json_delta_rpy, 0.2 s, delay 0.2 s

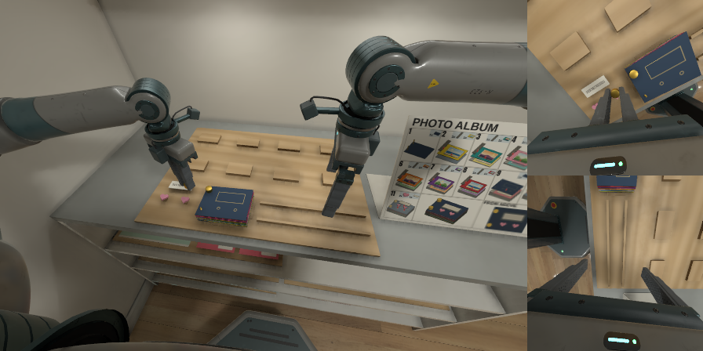R 447 -100 167, 1 0 -100, 99 -14 1, 128. L 476 298 80, 1 1 -100, -41 -91 -1, 20. Base. Head 9 47. Camera 134 13 525, 67 10 -73, 15 -99 0

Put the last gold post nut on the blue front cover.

{"right": {"position": {"x": 0.0, "y": -0.3, "z": -0.1}}, "left": {"position": {"x": -8.1, "y": -9.9, "z": 0.2}, "rotation": {"roll": 0.3, "pitch": 0.2, "yaw": 3.6}, "grip": 0.09}}
